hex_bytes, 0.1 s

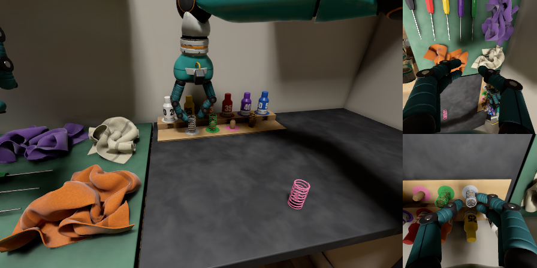R -23 175 430, -5 99 9, -97 -3 -24, 24, tips 0 -21 146, 12 20 147, -12 20 147. L -239 51 201, -6 94 34, -17 -34 92, 30, tips 0 24 145, 12 -24 146, -12 -23 146. Base. Head -14 29. Camera 234, 0 48 88, 100 0 0

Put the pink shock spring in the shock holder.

7FF8017B9800800800CEF800800800800800800800800800800800800800800800C3C800800800800800800800800800800800800800800
